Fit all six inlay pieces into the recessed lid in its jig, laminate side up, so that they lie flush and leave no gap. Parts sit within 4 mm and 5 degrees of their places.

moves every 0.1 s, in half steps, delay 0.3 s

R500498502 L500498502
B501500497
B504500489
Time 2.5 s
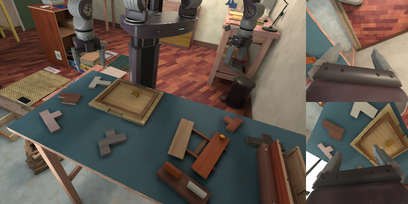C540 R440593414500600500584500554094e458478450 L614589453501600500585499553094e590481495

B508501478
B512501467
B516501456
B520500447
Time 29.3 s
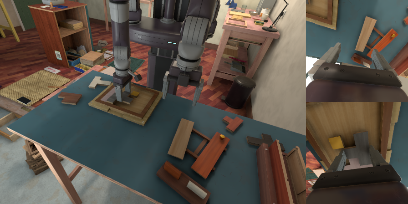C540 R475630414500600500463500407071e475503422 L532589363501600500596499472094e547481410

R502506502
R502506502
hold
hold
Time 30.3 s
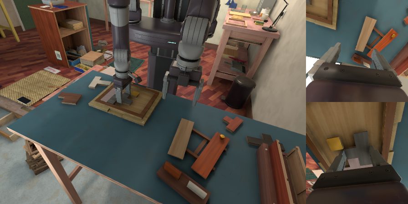C540 R475632414500600500463500407071e475505420 L532589363501600500596499472094e547482410

hold
hold
hold
R498476502
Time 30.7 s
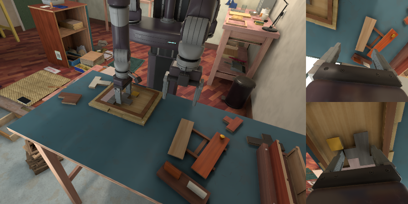C540 R475632414500600500463500407082e475505420 L532589363501600500596499472094e547482410

R493454507500498500500
R471450531500492500500
R446462555500488500500
R430476568500484500500
R426486569502482502500
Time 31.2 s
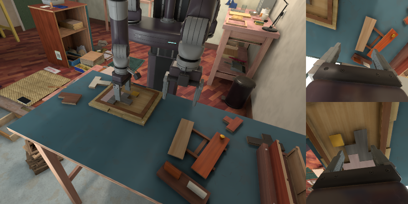C540 R474626415500600500464500407082e474501422 L532589363501600500596499472094e547482410

R426492571502484502500
R426498571500484502500
R426504571500482502500
R428512570502482502500
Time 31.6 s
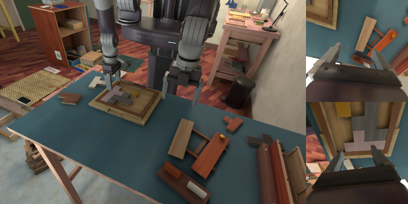C540 R458622429501600500475500403082e460495428 L532589363501600500596499472094e547482410

R439520561502486502500
R455526546500490502500
R474530527500494502500
R492528513
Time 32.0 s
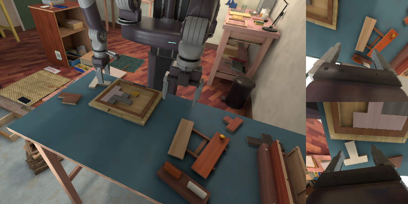C540 R441625445501600500488500401082e437498439 L532589363501600500596499472094e547482410

R501516504
hold
Re489504482
Re487506484 Le497506496
